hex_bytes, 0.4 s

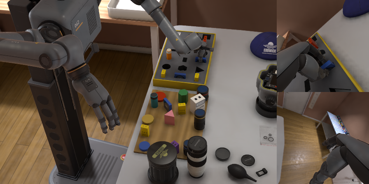R -175 917 884, -1 100 0, 64 1 -77, 96, tips 17 -13 122, 29 106 123, 6 107 125, -18 107 121. L 229 1447 1763, 2 100 3, -32 3 -95, 12, tips 17 -31 123, 25 -60 125, 6 -59 125, -13 -42 56. Base. Camera 1517, -5 69 72, 100 7 0

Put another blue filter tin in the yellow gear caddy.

8008008008008008000008008008008008008008008008008008008008008007E8800800800C2180085E80380F7A780280078D8027FE80D834800800800
